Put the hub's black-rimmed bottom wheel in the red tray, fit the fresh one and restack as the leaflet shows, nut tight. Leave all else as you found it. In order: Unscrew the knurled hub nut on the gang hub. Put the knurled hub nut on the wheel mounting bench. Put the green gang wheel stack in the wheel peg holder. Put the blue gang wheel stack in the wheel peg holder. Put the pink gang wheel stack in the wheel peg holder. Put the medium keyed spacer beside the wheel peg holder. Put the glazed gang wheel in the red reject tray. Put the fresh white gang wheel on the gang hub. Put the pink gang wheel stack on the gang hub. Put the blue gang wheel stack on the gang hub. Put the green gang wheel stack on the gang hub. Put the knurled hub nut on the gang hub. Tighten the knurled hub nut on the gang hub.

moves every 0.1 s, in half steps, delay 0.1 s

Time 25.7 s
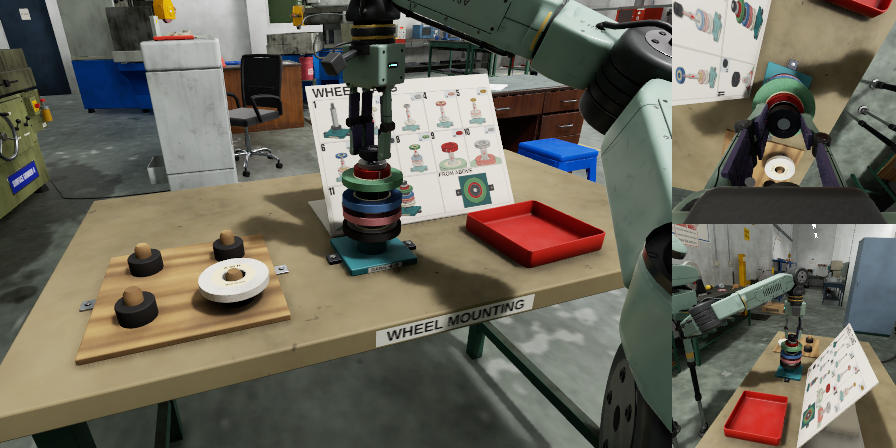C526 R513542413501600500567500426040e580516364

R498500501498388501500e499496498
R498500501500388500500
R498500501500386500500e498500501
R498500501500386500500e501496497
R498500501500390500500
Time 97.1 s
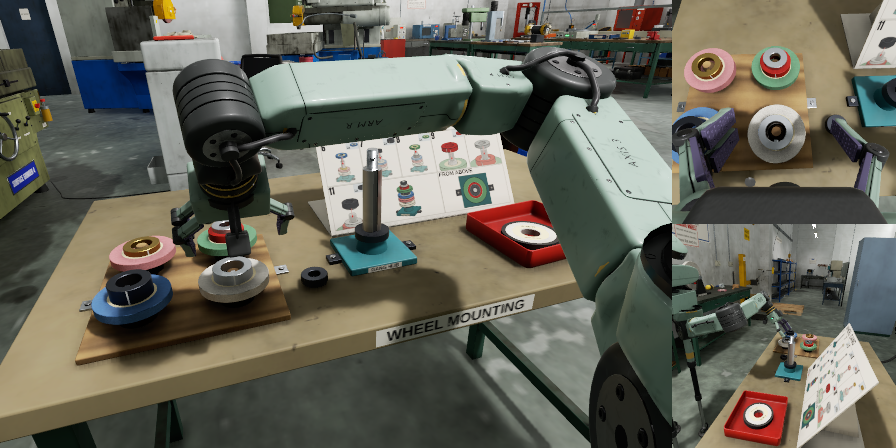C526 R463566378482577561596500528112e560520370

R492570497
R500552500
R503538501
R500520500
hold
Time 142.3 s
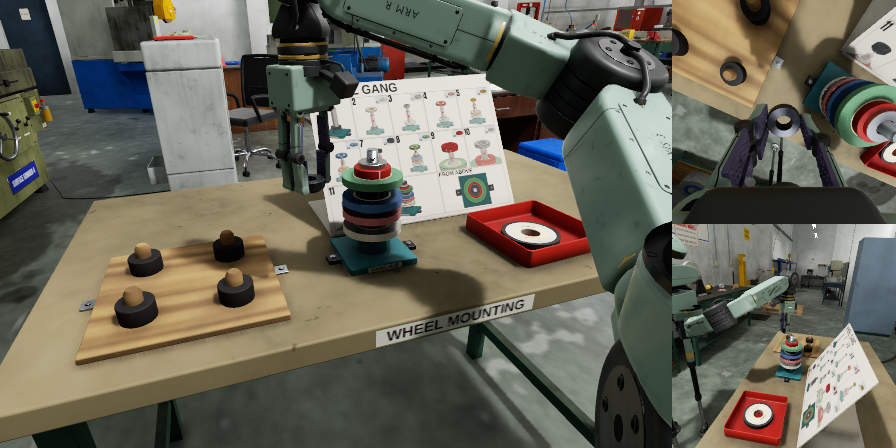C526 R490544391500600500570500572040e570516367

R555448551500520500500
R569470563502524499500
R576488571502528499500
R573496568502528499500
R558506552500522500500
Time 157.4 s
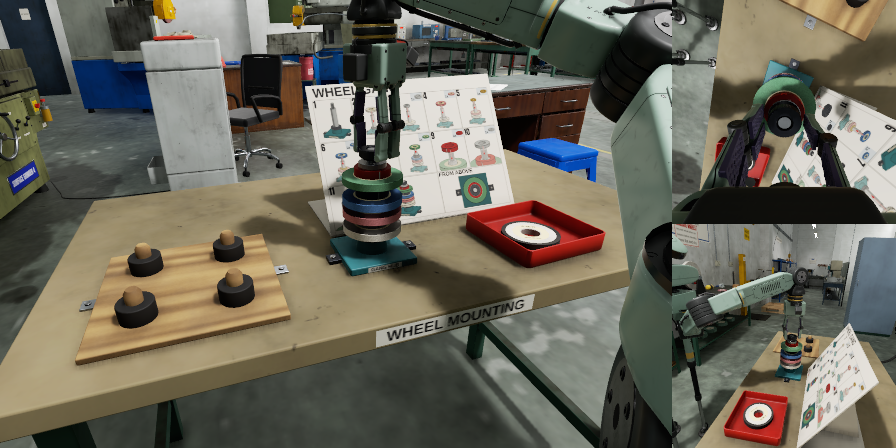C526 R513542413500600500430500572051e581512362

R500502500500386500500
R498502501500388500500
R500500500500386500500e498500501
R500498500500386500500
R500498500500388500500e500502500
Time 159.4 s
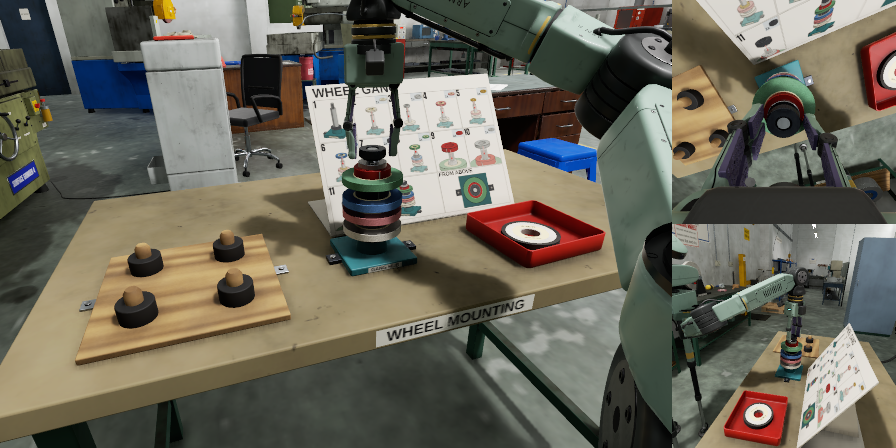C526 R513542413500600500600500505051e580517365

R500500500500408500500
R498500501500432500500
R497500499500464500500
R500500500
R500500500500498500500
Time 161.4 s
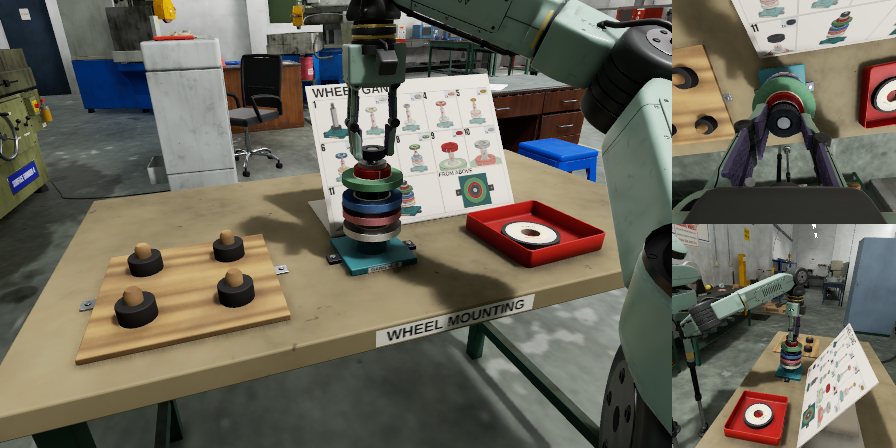C526 R513542413500600500600500507040e581515364

R500500500500614500500
R500500500500614500500e502470484
R501500502500614500500
R503500501500614500500
R503500501500610500500e500492496
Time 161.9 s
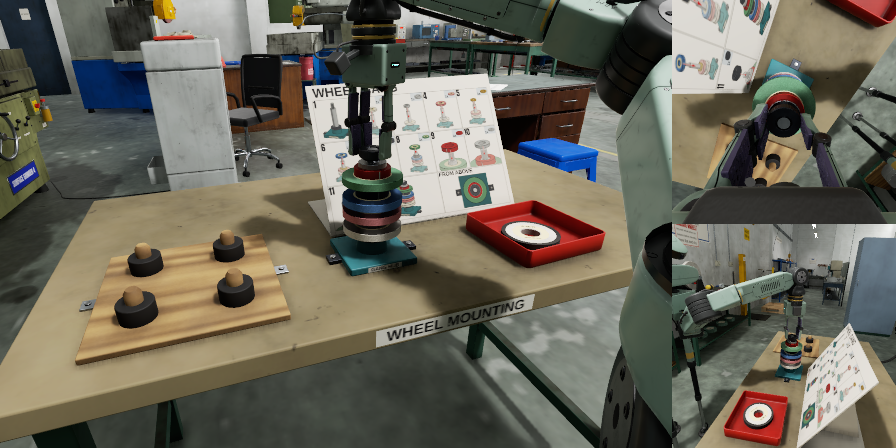C526 R513542413500600500559500420040e581508360

R502500499499612498500
R502500499499614498500e498502501
R502500499500612500500e499502503
R502500499500612500500e500500500
R502500499499612498500e499502503
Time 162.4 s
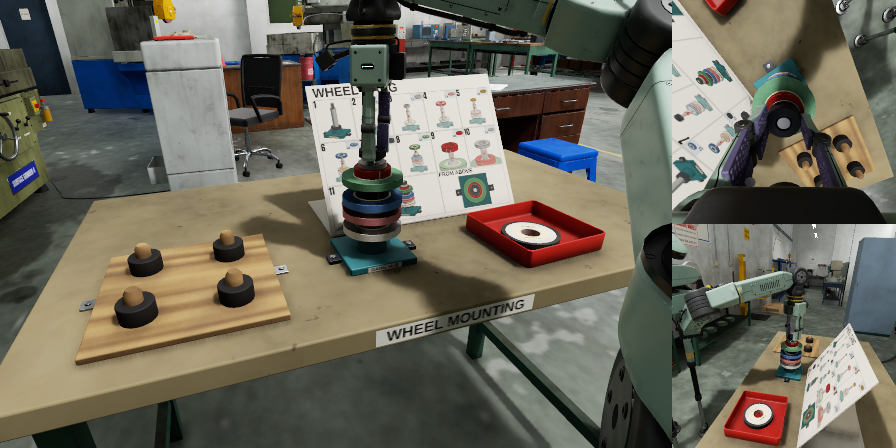C526 R513542413500600500466500406040e581507359

R502500499497612499500
R502500499498614501500e501504502
R502500499500616500500
R502500499500612500500e501504502
R502500499500614500500e502504504
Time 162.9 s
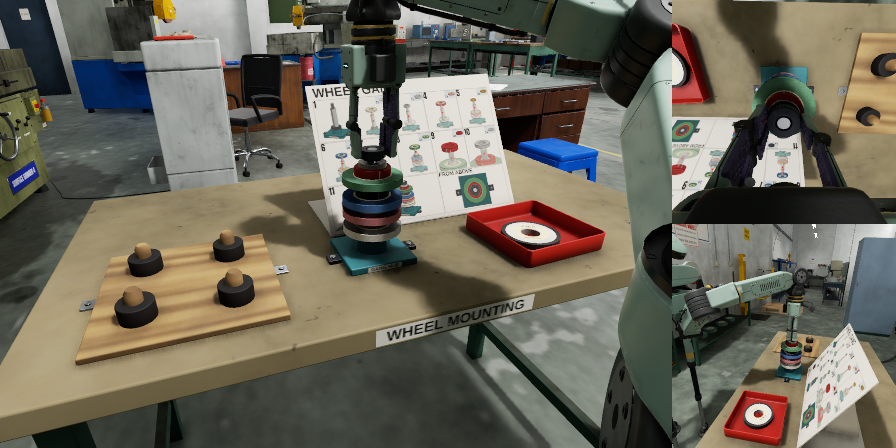C526 R513542413500600500403500477040e581506359

R502500499498612501500
R502500499498612501500e501502502
R502500499500612500500e501506502
R502500499500612500500e500510506
R502500499500614500500
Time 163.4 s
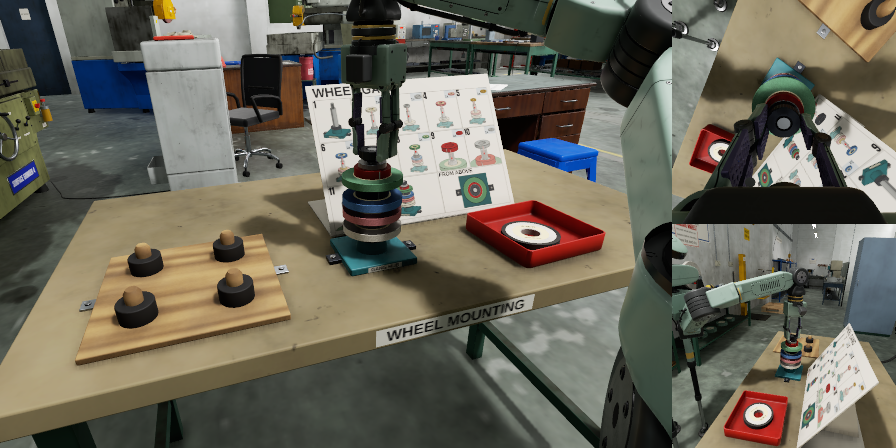C526 R513542413500600500428500569040e581507359

R502500499500616500500
R502500499500610500500e499496498
R500500500500592500500
R500500500500568500500
R500500500500536500500
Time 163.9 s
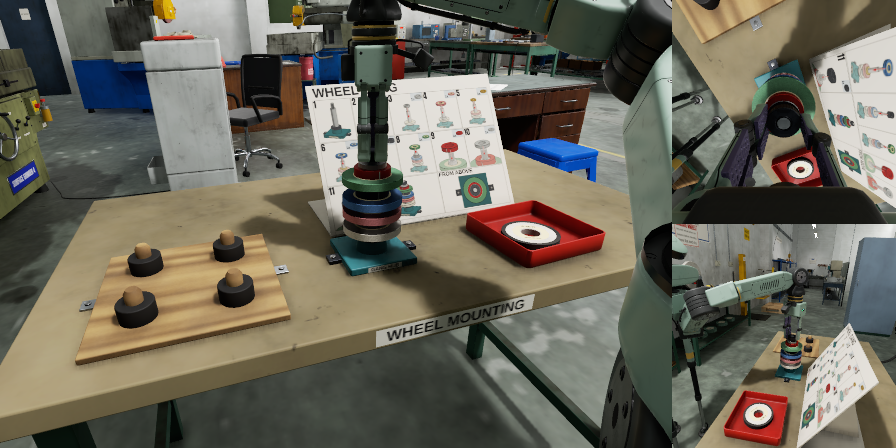C526 R513542413500600500514500599040e581506358

hold
hold
R500500500500500500510
hold
hold
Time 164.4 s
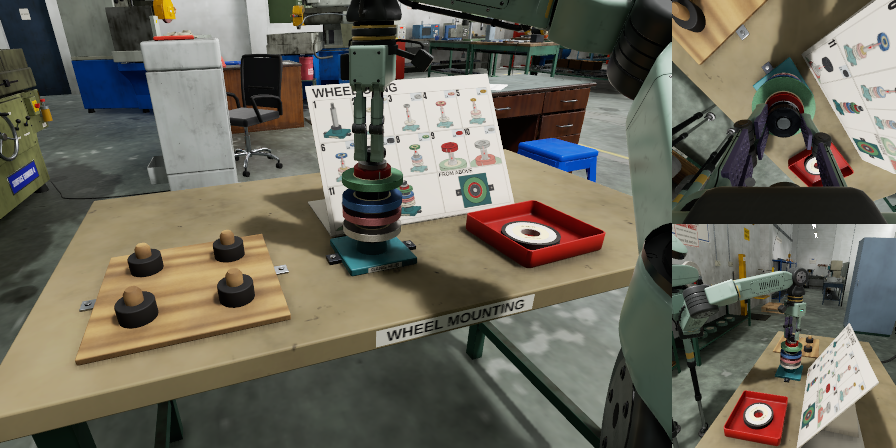C526 R513542413500600500530500595042e581505358

hold
R500500500500492500500
R500500500500456500500e500518511
R500500500500416500500
R500502500500392500500
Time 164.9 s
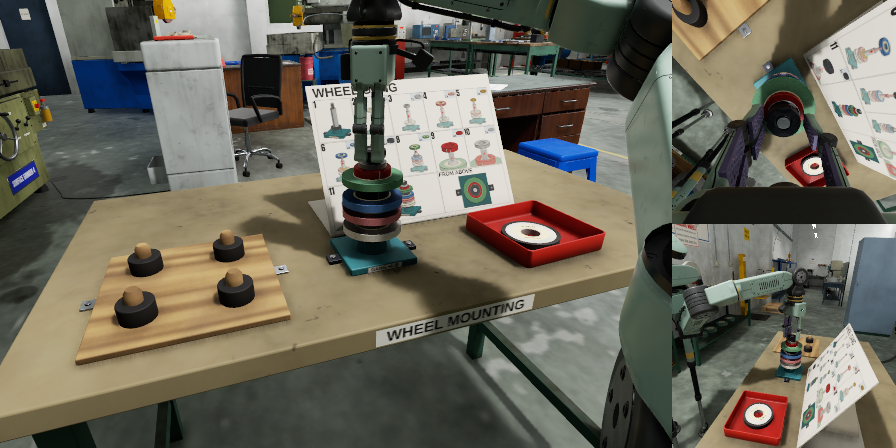C526 R513542413500600500519500598050e581506358

R500500500500390500500
R500500500500386500500
R500500500500390500500
R500502500500390500500
R500500500500386500500
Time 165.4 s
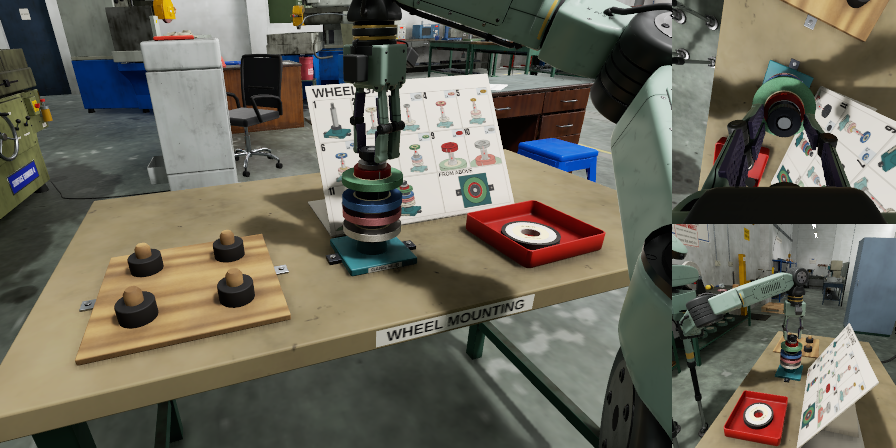C526 R513542413500600500430500571050e581513362

R500500500500388500500
R500500500500388500500e498510505
R500502500500386500500e501502502
R500500500500388500500
R500500500500388500500e500500500
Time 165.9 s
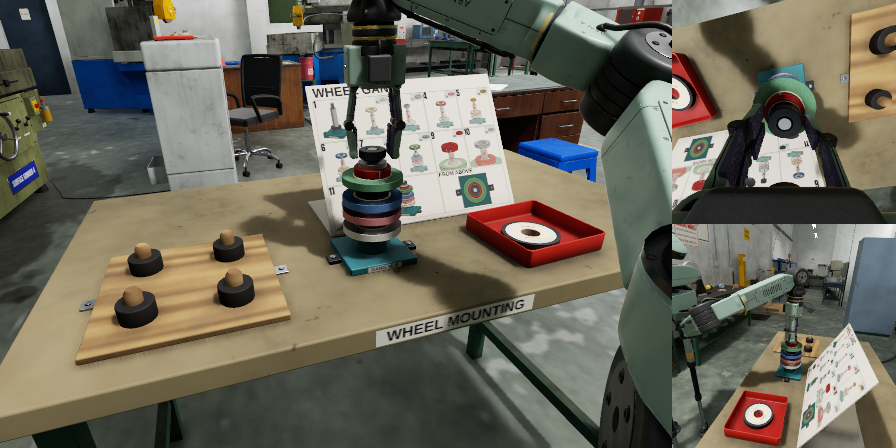C526 R513542413500600500402500479050e581516364

R500500500500390500500e501498497
R500498500500388500500
R500500500501388502500e502498499
R500502500501388502500e503494497
R500500500500388500500
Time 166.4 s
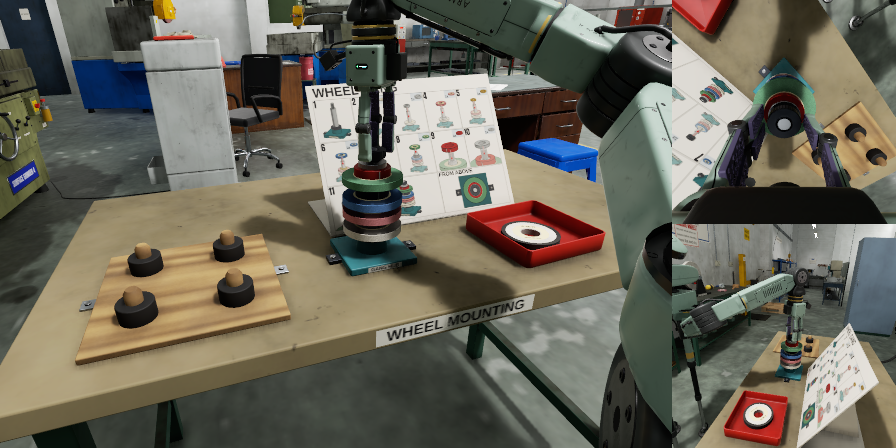C526 R513542413500600500464500407050e581517364

R500500500500388500500e498500501
R500500500500386500500e501496497
R502498499500386500500
R500500500500386500500e498510505
R498502501500386500500e501496497
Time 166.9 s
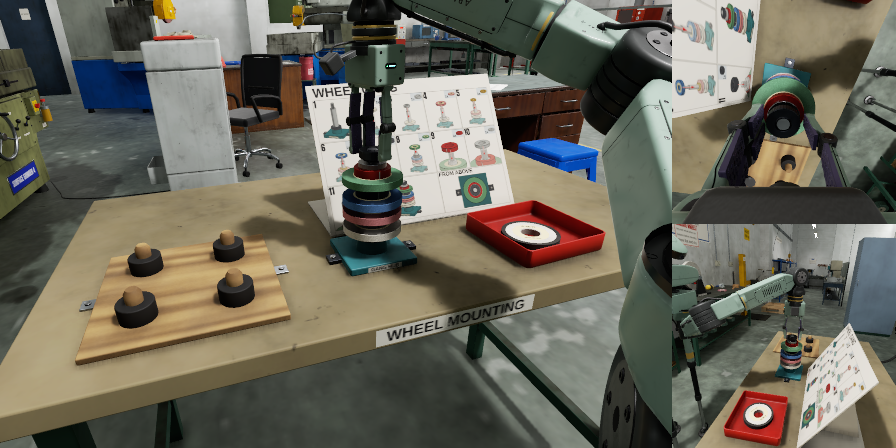C526 R513542413500600500558500419050e581516364

R499500498500386500500
R502498499500386500500e500502500
R501502502500386500500e503496497
R498500501500388500500
R499498498500390500500
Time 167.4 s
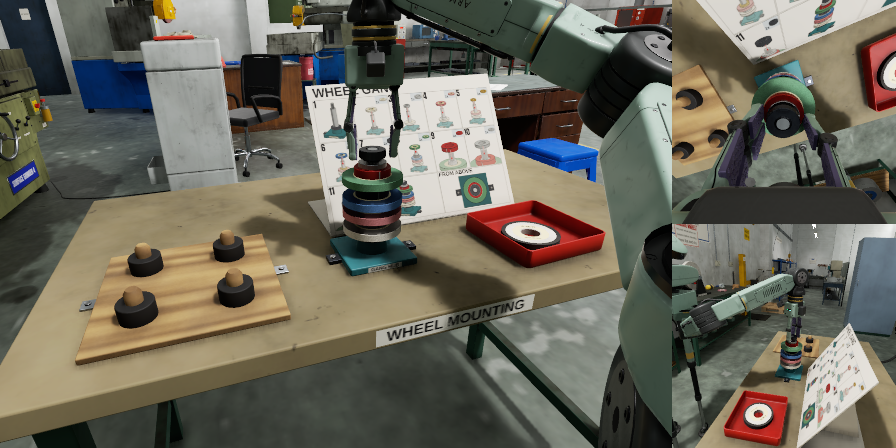C526 R513543413500600500600500505050e581516364

R500500500500410500500
R501502502500432500500
R500500500500464500500
hold
hold
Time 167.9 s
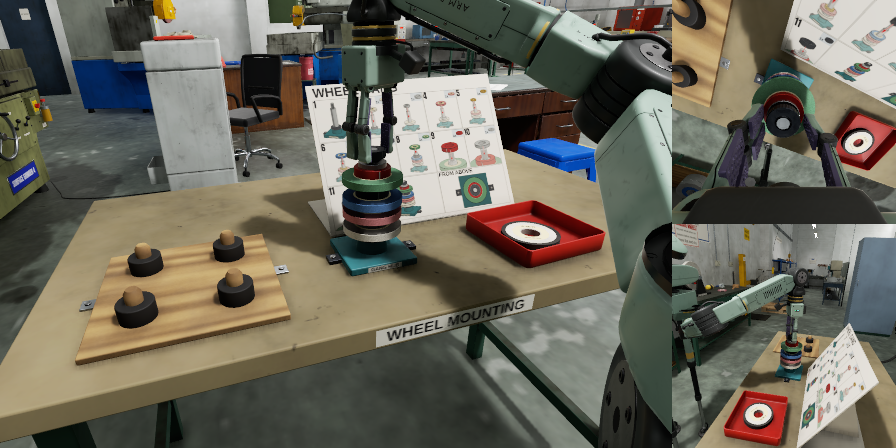C526 R513542413500600500573500568050e580519366

R500500500500500500481
hold
hold
hold
hold
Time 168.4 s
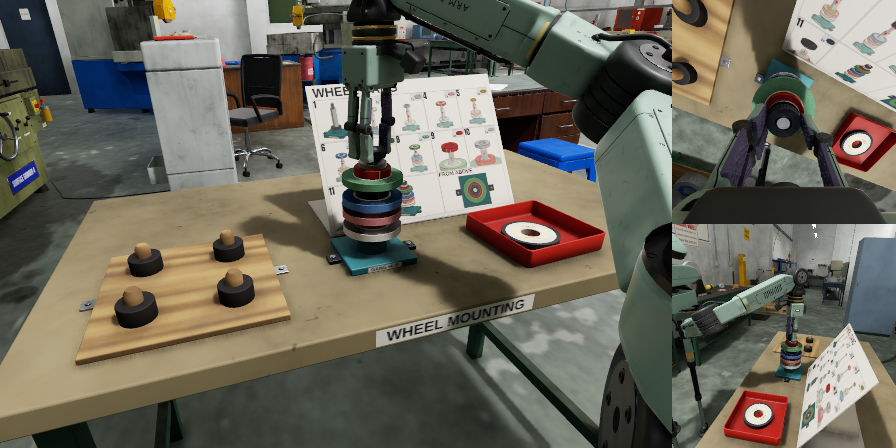C526 R513542413500600500572500569041e580519366

hold
hold
hold
R500500500500508500500
R500500500500546500500
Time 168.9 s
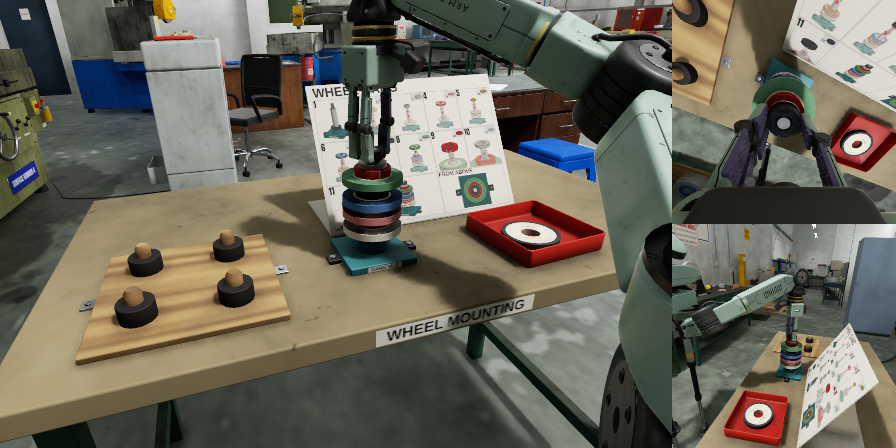C526 R513542413500600500572500569040e580519366

R500500500500586500500
R500500500500608500500
R500500500500612500500
R501500502500612500500
R501500502500612500500e503472486
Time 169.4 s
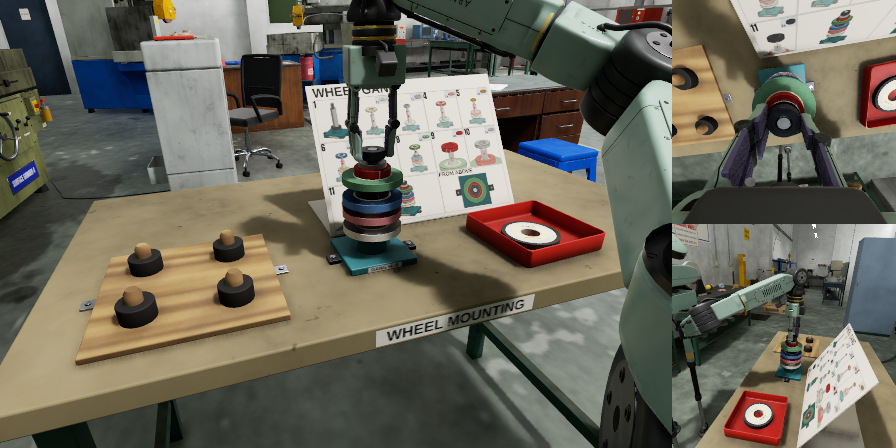C526 R513542413500600500600500507040e581516364

R501500502500612500500
R501500502499614498500
R501500502499612498500
R503500501499614498500
R503500501499614498500e498484490
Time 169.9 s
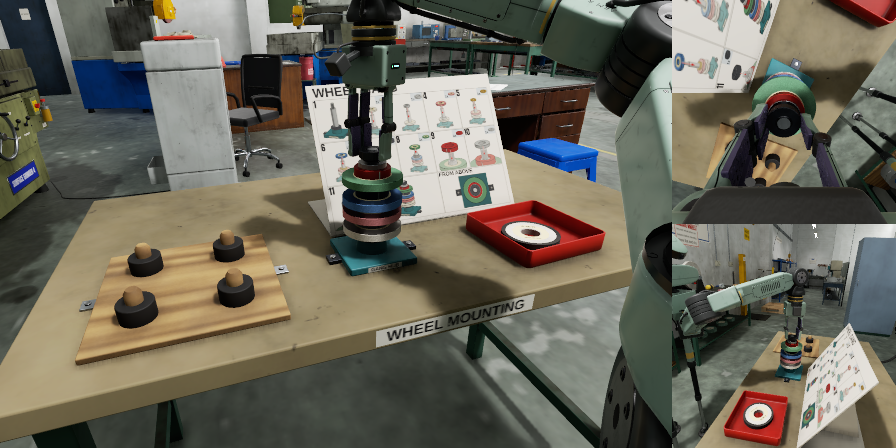C526 R513542413499600500560500420040e581509360

R503500501499612498500e498492496
R503500501499612498500e499502503
R502500499499612498500e499504503
R502500499499614498500
R502500499497612499500e498502501
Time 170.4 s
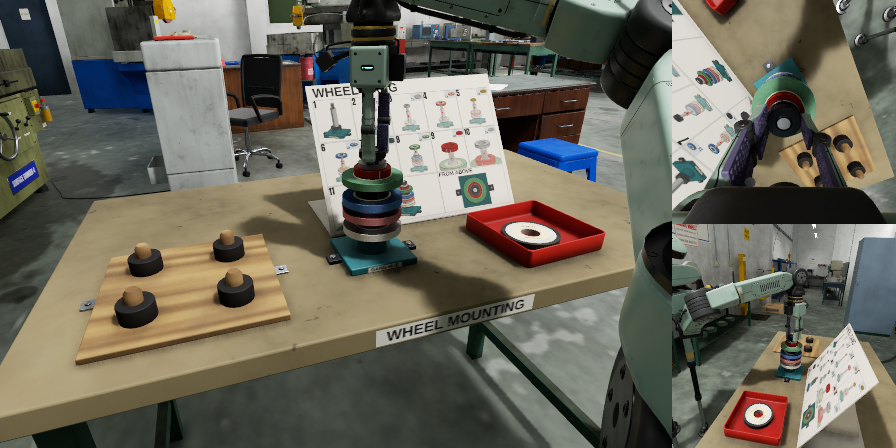C526 R513543413500600500465500406040e581508359

R502500499498612501500
R502500499498614501500e502508504
R502500499498612501500
R502500499498610501500e502506504
R502500499500612500500e502506504
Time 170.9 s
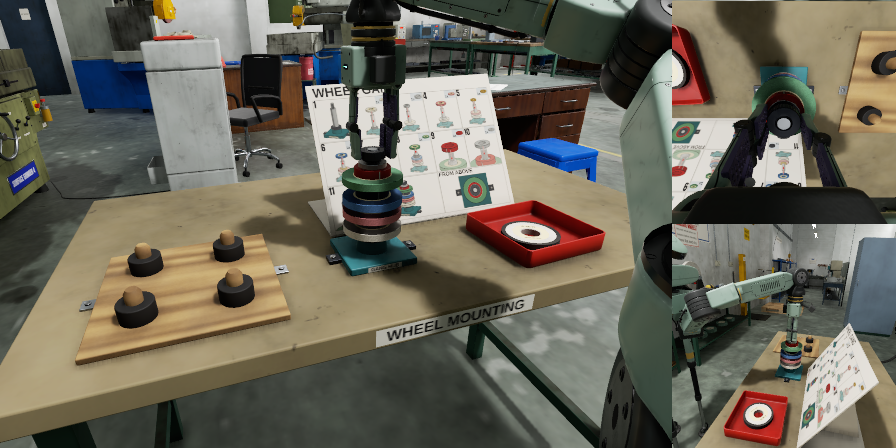C526 R513543413500600500402500478040e581507359

R502500499500612500500
R501500497500614500500e501502502
R501500497500612500500
R501500497498612501500e502508504
R501500497498612501500
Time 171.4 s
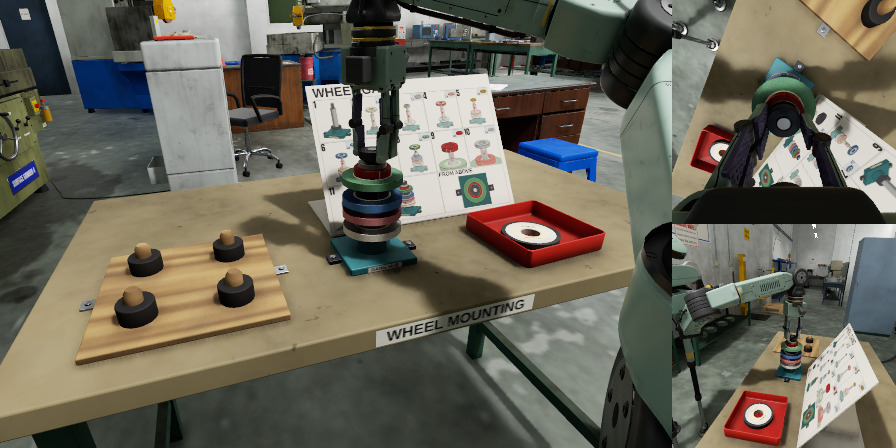C526 R513543413500600500429500570040e581507359

R500500500500612500500e500492494
R500500500500610500500
R500500500500590500500
R500500500500566500500
R500500500500536500500
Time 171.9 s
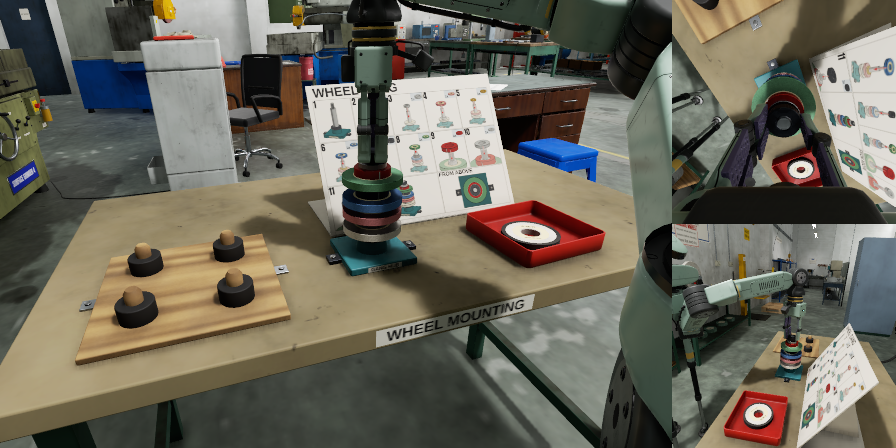C526 R513543413500600500515500599040e581504357

hold
hold
hold
R500500500500500500510
hold
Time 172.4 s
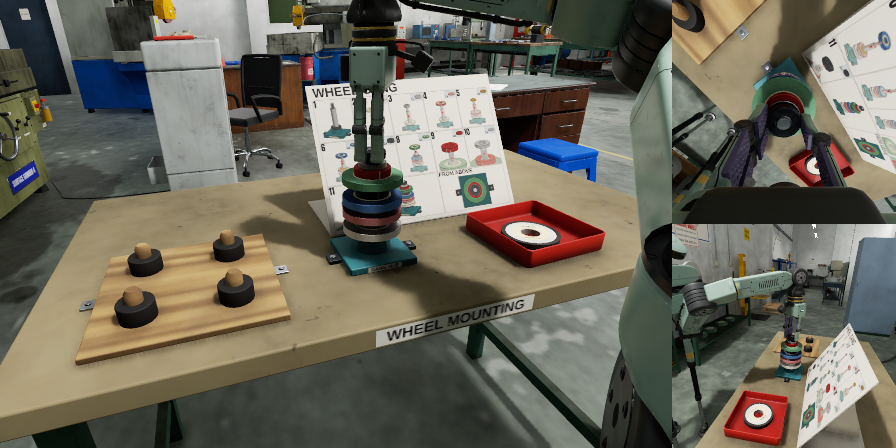C526 R513543413500600500530500595040e581503356

hold
hold
hold
hold
R500500500500478500500
R500500500500440500500
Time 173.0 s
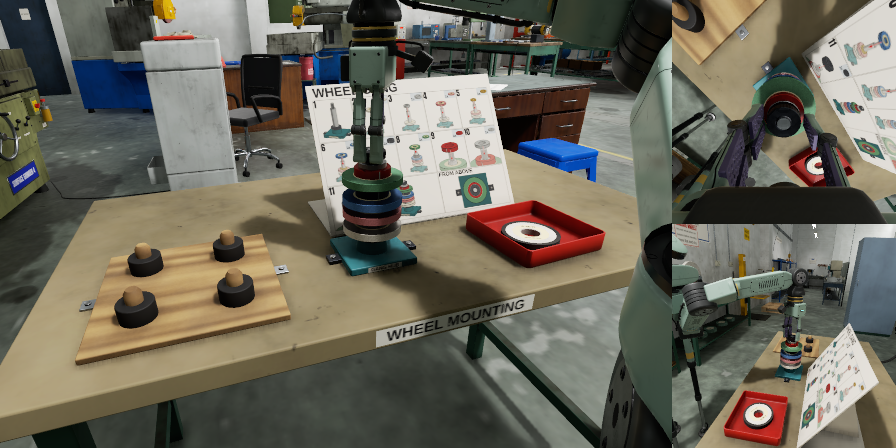C526 R513543413500600500531500595050e581503356

R500500500500412500500
R500500500500402500500
R500500500500398500500
R500502500500400500500
R500502500500402500500
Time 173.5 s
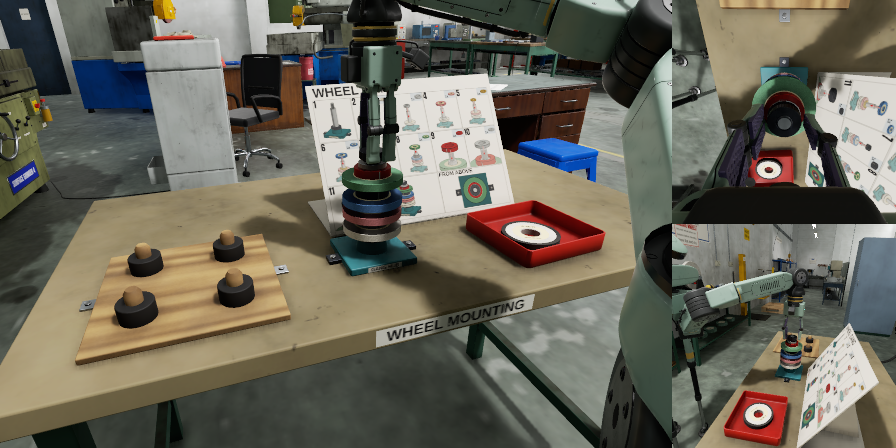C526 R513543413500600500460500592050e581508359

R500500500500398500500
R500500500500398500500
R500500500500398500500
R500500500500400500500
R498500501500400500500
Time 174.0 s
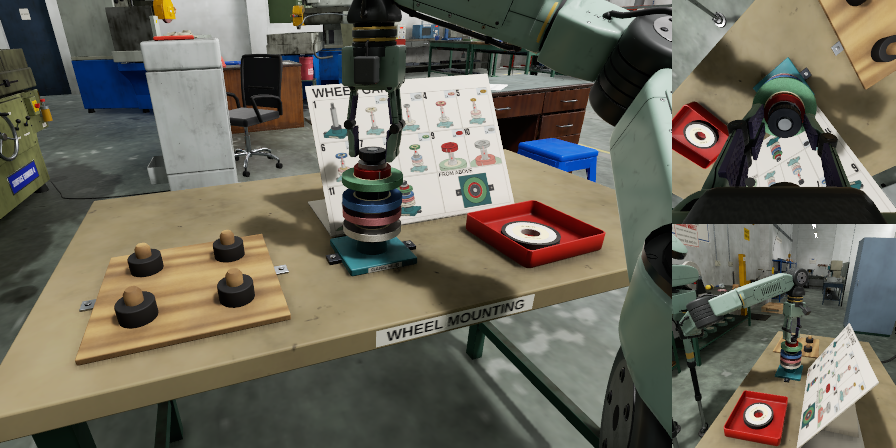C526 R513543413500600500404500527050e581513362

R500500500500398500500
R500500500500398500500e500508504
R500500500500410500500e500500500
R500500500500424500500
R500500500500450500500
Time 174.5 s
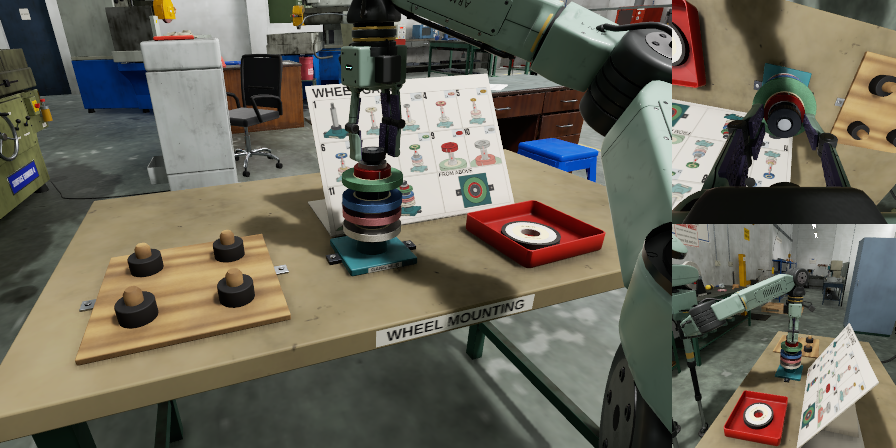C526 R513543413500600500417500444050e581516364

R500500500500478500500
R500500500500494500500
hold
R500500500500500500481
hold
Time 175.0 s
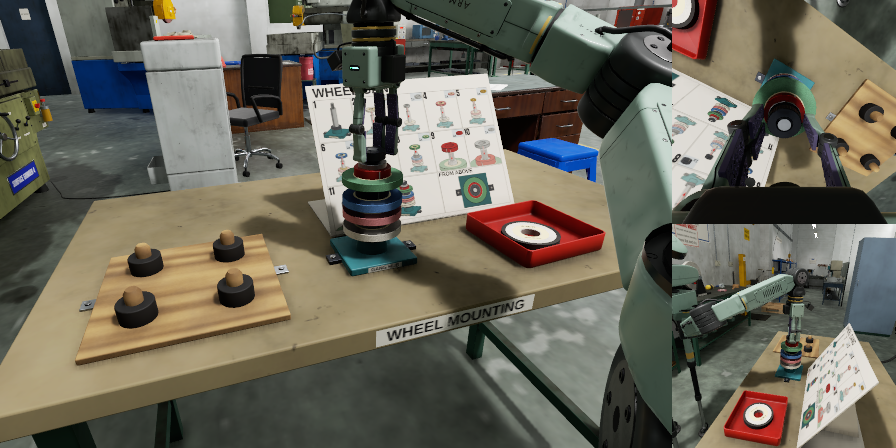C526 R513543413500600500432500427050e581517365

hold
hold
hold
hold
hold
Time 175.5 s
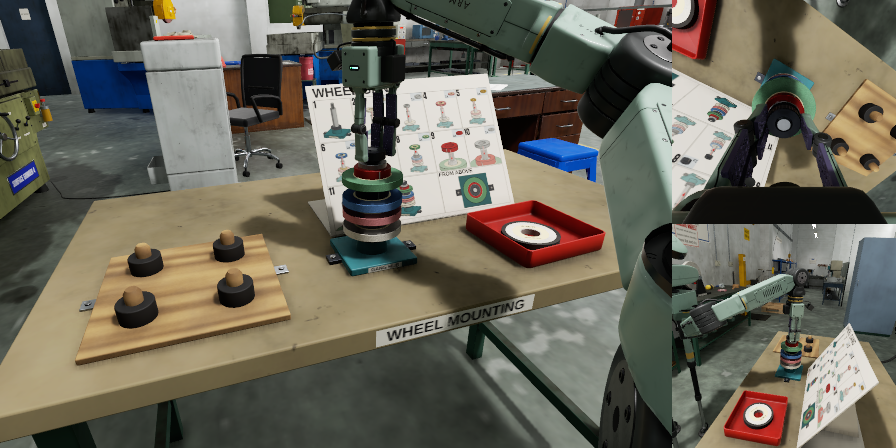C526 R513543413500600500432500427041e581517365

hold
R500500500500522500500
R500500500500558500500
R500500500500586500500
R500500500500598500500
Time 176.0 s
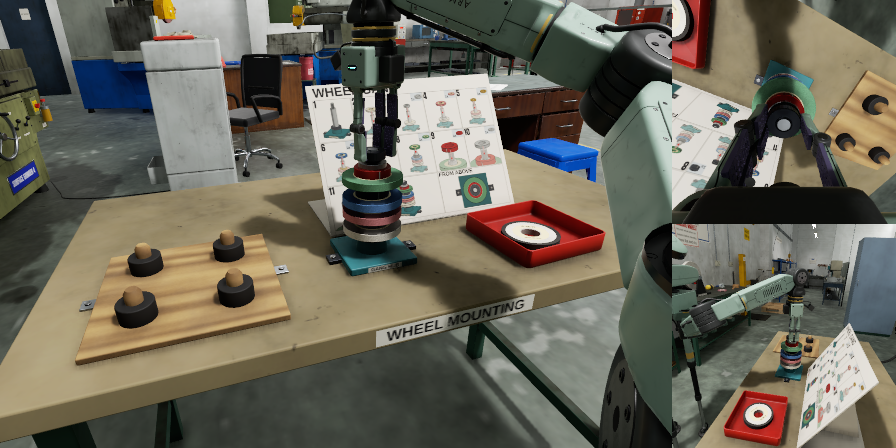C526 R513543413500600500420500440040e581516364

R501500502500598500500
R501500502500598500500
R503500501499598498500
R502500499499600498500
R502500499499598498500
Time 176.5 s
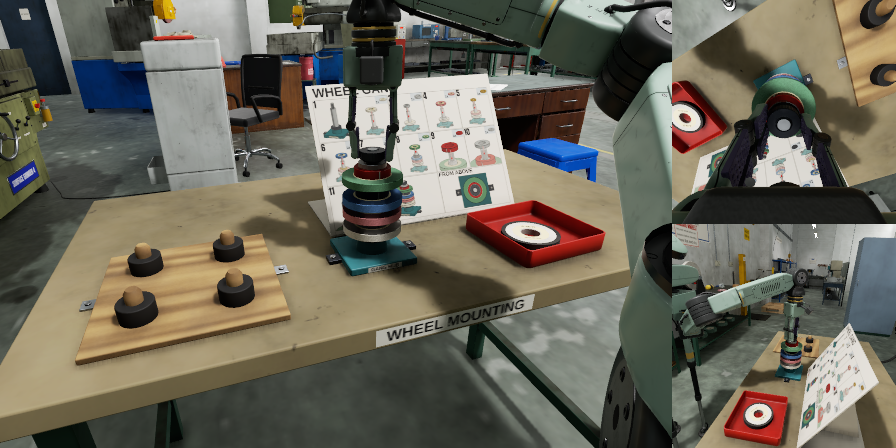C526 R513543413500600500402500522040e581511361

R502500499499600498500
R503500501499598498500e499498498
R502500499499598498500
R502500499499594498500e499496498
R502500499499588498500e499504503
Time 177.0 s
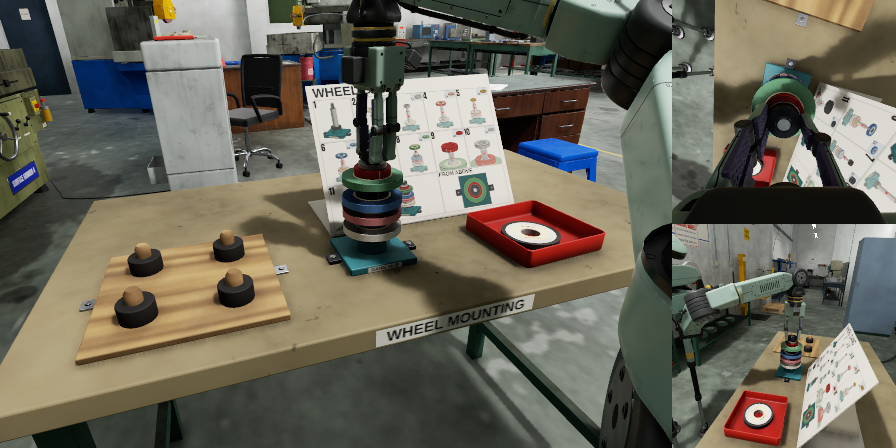C526 R513543413499600500454500589040e581507359

R502500499499580498500
R502500499498568501500
R502500499500558500500
R500502500500550500500
R502502499499538498500e497496499
